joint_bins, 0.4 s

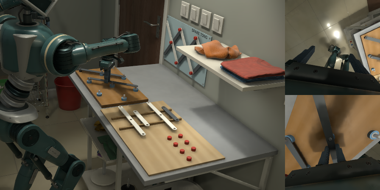R joints 98 26 -111 97 96 -72 134, 456 -87 53, 0 0 -100, -91 -42 0, 21. L joints 122 81 -95 120 -72 110 -113, 331 358 253, 0 0 -100, 42 -91 0, 110. Torso joints 323. Base. Camera -916 -1443 862, 71 57 -42, 65 -76 7

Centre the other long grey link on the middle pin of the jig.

124 127 126 127 125 131 128 0 128 128 128 128 128 128 128 255 128 128 128 128
